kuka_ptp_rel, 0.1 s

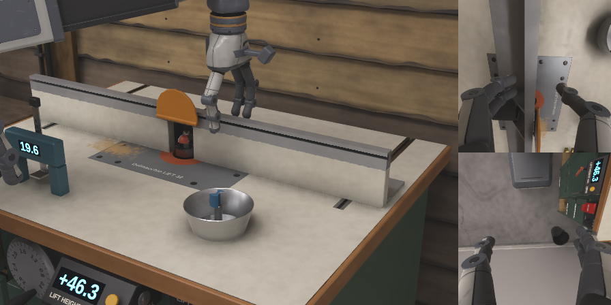R joints -24 115 100 0 -115 -66, 484 20 257, 0 0 -100, 0 100 0, 126, tips 0 -75 146, 12 74 147, -12 74 147. L joints 58 96 157 0 -96 32, 356 657 101, 0 0 -100, 0 -100 0, 64, tips 0 44 146, 12 -37 146, -12 -37 146. Torso joints 676. Camera 951 -250 504, -50 77 -40, 84 54 -1

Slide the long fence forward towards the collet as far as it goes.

L: PTP_REL {A1 -0.29, A2 1.92, A3 -1.1, A4 0.00, A5 -1.92, A6 0.28}
L: GRIP(70.0)
